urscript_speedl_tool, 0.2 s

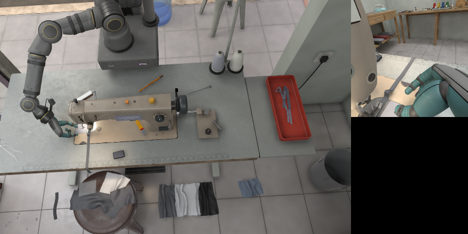R -483 1146 476, 73 66 18, 13 12 -98, 14, tips 12 21 104, 12 58 106, 6 37 62. Base. Camera 1942, -2 91 42, 100 2 0

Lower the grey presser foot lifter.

speedl(in_tool([-0.009, -0.102, -0.033, 0.33, 0.13, -0.52]), a=5)
rq_move(210)
set_thumb([0.000, 0.000, 0.000])
set_index([0.000, 0.000, 0.000])
set_middle([0.000, 0.000, 0.000])
set_base([0.000, 0.000, 0.00])
